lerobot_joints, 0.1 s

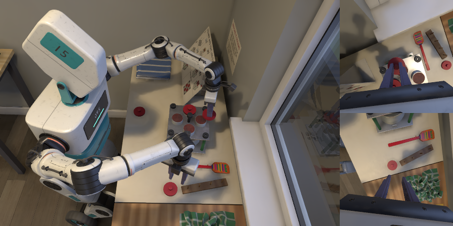R joints 127 17 -125 77 -50 80 145, 520 -121 193, 0 0 -100, 98 -17 0, 40. L joints 111 32 -99 65 102 -94 33, 592 240 208, 10 0 -99, 0 -100 0, 18. Torso joints 254. Base. Camera 558 -571 1172, -12 61 -78, 97 25 5
{"right_j1.pos": 127.0, "right_j2.pos": 17.5, "right_j3.pos": -125.1, "right_j4.pos": 76.9, "right_j5.pos": -50.3, "right_j6.pos": 80.0, "right_j7.pos": 144.7, "right_grip.pos": 31, "left_j1.pos": 110.6, "left_j2.pos": 31.6, "left_j3.pos": -98.8, "left_j4.pos": 65.1, "left_j5.pos": 101.8, "left_j6.pos": -94.3, "left_j7.pos": 32.9, "left_grip.pos": 14, "t1.pos": 254.4, "forward.pos": 0.0, "left.pos": 0.0, "turn_left.pos": 0.0}

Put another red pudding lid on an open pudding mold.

{"right_j1.pos": 127.1, "right_j2.pos": 17.5, "right_j3.pos": -125.0, "right_j4.pos": 76.9, "right_j5.pos": -50.3, "right_j6.pos": 80.1, "right_j7.pos": 144.7, "right_grip.pos": 31, "left_j1.pos": 111.3, "left_j2.pos": 33.3, "left_j3.pos": -99.3, "left_j4.pos": 70.3, "left_j5.pos": 102.3, "left_j6.pos": -93.6, "left_j7.pos": 36.2, "left_grip.pos": 0, "t1.pos": 253.7, "forward.pos": 0.1, "left.pos": 0.2, "turn_left.pos": 0.0}
